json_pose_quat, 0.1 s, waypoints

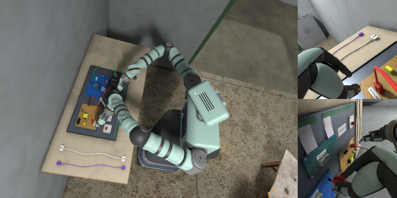R 575 -186 912, 68 -1 -73, 1 100 0, 3, tips 13 28 104, 13 50 105, 6 37 52. L 616 60 899, 37 6 -93, -11 -99 -11, 9, tips 14 -26 103, 13 -58 105, 6 -38 54. Base. Camera 482 358 1960, -14 -45 -88, -97 -12 21
{"right": {"position": [0.575, -0.186, 0.912], "rotation": [0.365, 0.006, 0.931, -0.004], "gripper": 0.003, "thumb": [0.013, 0.028, 0.104], "index": [0.013, 0.050, 0.105], "middle": [0.006, 0.037, 0.052]}, "left": {"position": [0.616, 0.060, 0.899], "rotation": [0.042, -0.980, 0.066, -0.185], "gripper": 0.009, "thumb": [0.014, -0.026, 0.103], "index": [0.013, -0.058, 0.105], "middle": [0.006, -0.038, 0.054]}, "base": [0.000, 0.000, 0.000]}

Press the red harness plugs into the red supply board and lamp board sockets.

{"right": {"position": [0.568, -0.083, 0.910], "rotation": [0.365, 0.005, 0.931, -0.004], "gripper": 0.000, "thumb": [0.014, 0.035, 0.102], "index": [0.014, 0.043, 0.103], "middle": [0.006, 0.037, 0.053]}, "left": {"position": [0.604, 0.120, 0.947], "rotation": [-0.032, -0.964, 0.188, -0.184], "gripper": 0.012, "thumb": [0.013, -0.021, 0.104], "index": [0.013, -0.057, 0.105], "middle": [0.006, -0.036, 0.060]}, "base": [0.000, 0.001, 0.000]}
